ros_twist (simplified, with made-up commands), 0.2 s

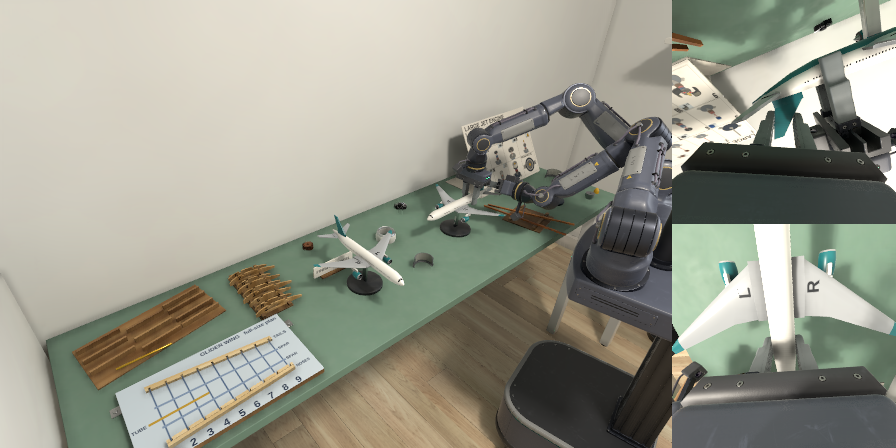R 549 22 103, 0 -1 -100, 98 -19 0, 31. L 531 -46 151, 98 -15 -12, 18 88 43, 26. Base. Camera 17 1336 848, 56 -63 -53, -75 -66 -1

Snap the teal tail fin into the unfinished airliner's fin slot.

right_twist: {linear: {x: 0.000, y: 0.000, z: 0.000}, angular: {x: 0.00, y: 0.00, z: 0.00}}
right_gripper: {position: 0.055}
left_twist: {linear: {x: 0.000, y: 0.000, z: 0.000}, angular: {x: 0.00, y: 0.00, z: 0.00}}
left_gripper: {position: 0.037}
cmd_vel: {linear: {x: 0.000, y: 0.000}, angular: {z: 0.00}}
